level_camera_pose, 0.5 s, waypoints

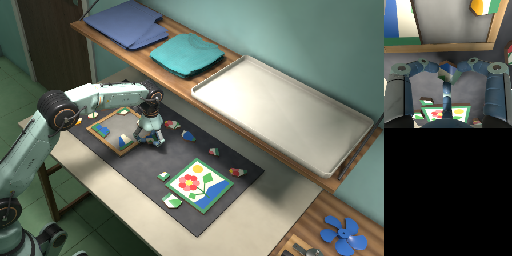R -85 1134 1107, 0 100 0, 96 0 29, 39, tips 0 -27 132, 26 12 132, -25 12 132. Base. Camera 1178, 5 69 72, 100 -7 0
R479784527500600500596500529039t500500500i500500500m500500500 B500500500

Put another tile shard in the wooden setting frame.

R461783535499600500555501584024t500503498i488496494m512498494
